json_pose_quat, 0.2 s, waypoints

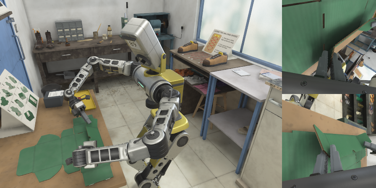R 420 -62 873, -37 69 -62, -17 60 78, 7. L 421 192 870, -36 -69 -63, -17 -61 77, 8. Base. Camera 488 925 1563, -33 -81 -48, -92 39 -1
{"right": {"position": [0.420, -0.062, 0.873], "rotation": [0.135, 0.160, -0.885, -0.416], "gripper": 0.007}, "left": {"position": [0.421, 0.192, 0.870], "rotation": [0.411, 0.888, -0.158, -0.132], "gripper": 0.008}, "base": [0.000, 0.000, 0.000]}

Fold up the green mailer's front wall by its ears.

{"right": {"position": [0.420, -0.065, 0.865], "rotation": [0.076, 0.215, -0.862, -0.454], "gripper": 0.000}, "left": {"position": [0.420, 0.194, 0.866], "rotation": [0.453, 0.863, -0.211, -0.075], "gripper": 0.000}, "base": [0.000, 0.000, -0.001]}
